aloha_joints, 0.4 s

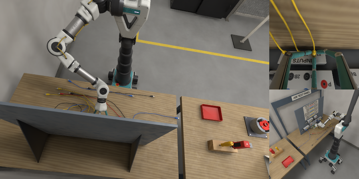R joints 72 34 -118 97 10 -56 46, 695 -106 856, 72 2 -70, 33 87 36, 22, tips 0 -17 200, 15 8 198, -16 10 198. Torso joints 455. Base. Camera 911 23 1964, -45 7 -89, -10 99 13
[1.252, 0.598, -2.051, 1.695, 0.174, -0.973, 0.810, 0.13, 0.000, -0.017, 0.200, 0.015, 0.008, 0.198, -0.016, 0.010, 0.198, 0.455, 0.000, 0.000, 0.000]

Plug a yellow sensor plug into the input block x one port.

[1.117, 0.610, -2.036, 1.650, -0.191, -1.043, 0.990, 0.15, 0.000, -0.017, 0.200, 0.014, 0.008, 0.198, -0.022, 0.013, 0.200, 0.455, 0.000, 0.000, 0.000]
